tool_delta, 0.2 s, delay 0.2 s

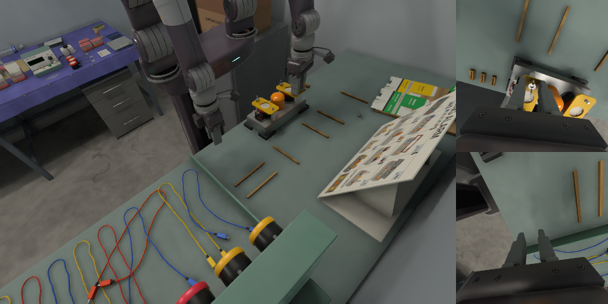R -112 518 515, 0 100 0, 53 0 -85, 27. L 193 504 713, 0 100 -1, -66 0 -75, 28. Base. Camera 618, -10 75 65, 99 13 0

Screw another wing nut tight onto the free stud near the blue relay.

R500500500500500500500 L500500499500500476511 B500500500
